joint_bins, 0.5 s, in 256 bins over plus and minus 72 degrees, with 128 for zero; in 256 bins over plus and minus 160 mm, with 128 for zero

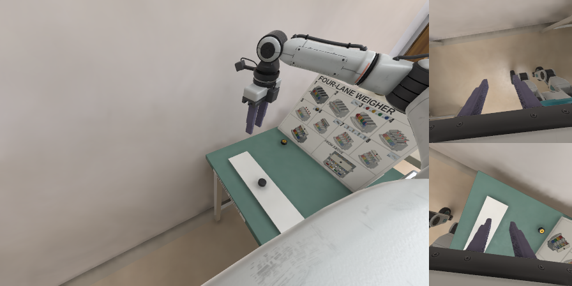R joints 89 62 -86 93 90 -93 13, 480 -371 969, 0 0 -100, 30 -95 0, 45. L joints 126 78 -100 125 111 -106 50, 320 335 1091, 0 0 -100, 1 -100 0, 61. Torso joints 389. Base. Head -27 46. Camera 141 -37 1358, 61 -32 -72, -46 -89 0

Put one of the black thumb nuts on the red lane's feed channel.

115 138 123 105 125 147 11 83 128 128 128 128 128 128 128 121 127 128 128 128 128 128
